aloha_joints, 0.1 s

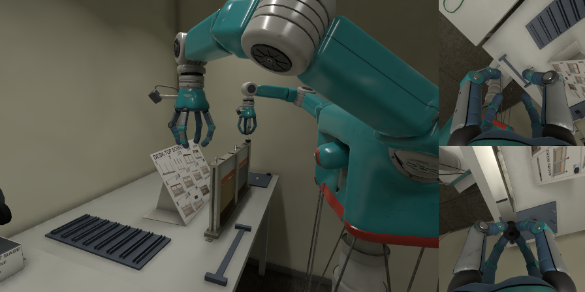R joints 80 100 -67 102 -73 94 -85, 398 -490 317, 1 0 -100, 29 -96 0, 20, tips 0 -18 122, 17 0 122, 0 16 121, -16 0 122. L joints 116 48 -91 81 -61 91 48, 499 152 373, 0 0 -100, 99 -11 0, 50, tips 0 32 123, 32 0 123, 0 -32 123, -32 0 123. Torso joints 400. Base. Camera 335 708 477, 16 -97 -19, -98 -17 3
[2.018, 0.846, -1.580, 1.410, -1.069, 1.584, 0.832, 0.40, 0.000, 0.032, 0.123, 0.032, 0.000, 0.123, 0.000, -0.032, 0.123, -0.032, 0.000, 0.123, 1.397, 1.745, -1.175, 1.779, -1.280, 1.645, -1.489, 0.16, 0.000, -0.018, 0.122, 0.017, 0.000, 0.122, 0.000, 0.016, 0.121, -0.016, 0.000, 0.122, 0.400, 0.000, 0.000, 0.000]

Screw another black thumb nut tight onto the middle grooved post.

[2.017, 0.846, -1.580, 1.411, -1.070, 1.583, 0.832, 0.40, 0.000, 0.031, 0.123, 0.032, 0.000, 0.123, 0.000, -0.032, 0.123, -0.032, 0.000, 0.123, 1.401, 1.718, -1.154, 1.804, -1.278, 1.651, -1.585, 0.04, 0.000, -0.001, 0.112, -0.008, 0.000, 0.107, 0.000, -0.009, 0.106, 0.009, 0.000, 0.106, 0.400, 0.000, 0.000, 0.000]
